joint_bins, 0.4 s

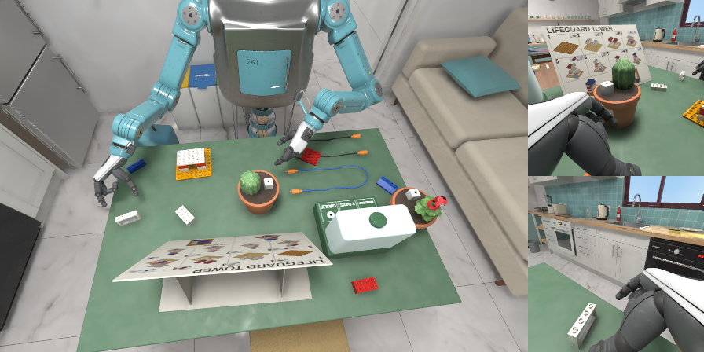R joints 32 29 3 90 5 -70 77, 619 -468 68, 58 21 -79, 36 -93 2, 54, tips 15 0 124, 15 94 126, 6 43 75. L joints 43 34 -42 118 48 -65 60, 476 41 98, -11 -61 -79, -98 17 0, 46, tips 15 -5 124, 15 -89 125, 6 -43 74. Torso joints 316. Base. Camera 970 -33 756, -52 3 -85, 3 100 1

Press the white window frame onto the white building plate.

141 121 120 107 120 139 130 124 128 132 128 127 125 128 128 128 128 128 128 128 128 128 128 128 122 128 128 128 128 128 128 128 128 128 128 128 128 128
